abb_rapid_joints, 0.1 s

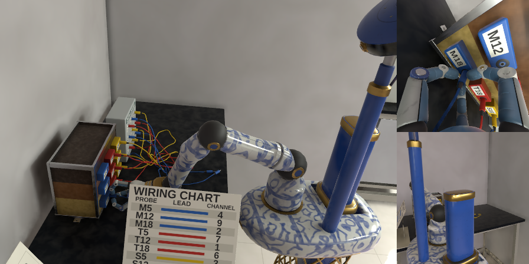R joints -7 59 -23 108 -2 -55 81, 710 -128 52, 93 -16 -34, 2 -88 47, 19, tips 0 -17 131, 15 8 128, -17 6 131. Torso joints 568. Base. Camera 594 962 990, -16 -85 -50, -99 15 7
MoveAbsJ [-7.4,59.4,-23.1,107.5,-2.3,-54.7,81.5], vmax, fine, tool0;
g_MoveTo 18.5;
Set_thumb [0.0,-17.1,131.1];
Set_index [14.6,8.2,128.1];
Set_middle [-16.8,6.3,130.8];
Set_torso [568.4];
Set_base [0.0,0.0,0.0];

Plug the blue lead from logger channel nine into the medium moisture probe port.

MoveAbsJ [-8.5,58.3,-24.0,110.1,-2.3,-55.9,81.9], vmax, fine, tool0;
g_MoveTo 23.1;
Set_thumb [0.0,-19.5,131.8];
Set_index [16.0,8.8,130.7];
Set_middle [-17.6,9.0,131.4];
